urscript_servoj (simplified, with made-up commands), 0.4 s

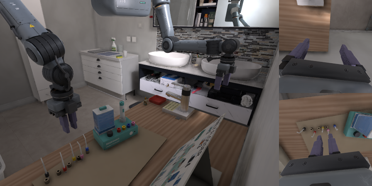R joints 43 79 -87 100 -48 -15 90, 297 -479 969, -1 0 -100, -26 97 0, 20. L joints 15 1 1 85 5 -99 -6, 518 266 1013, 0 0 -100, 0 100 0, 94. Torso joints 671. Base. Camera 823 -595 1320, -69 60 -41, 65 76 0
right: servoj([0.7491, 1.3761, -1.5211, 1.7478, -0.8405, -0.2609, 1.5791])
right: rq_move(200)
left: servoj([0.2579, 0.0186, 0.0120, 1.4750, 0.0950, -1.7335, -0.1105])
left: rq_move(0)
set_torso([0.671])
set_base([0.000, 0.000, 0.0000])

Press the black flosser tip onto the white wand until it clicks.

right: servoj([0.7968, 1.3353, -1.6180, 1.4409, -0.7532, -0.0712, 1.5251])
left: servoj([0.2577, 0.0193, 0.0117, 1.4767, 0.0951, -1.7353, -0.1103])
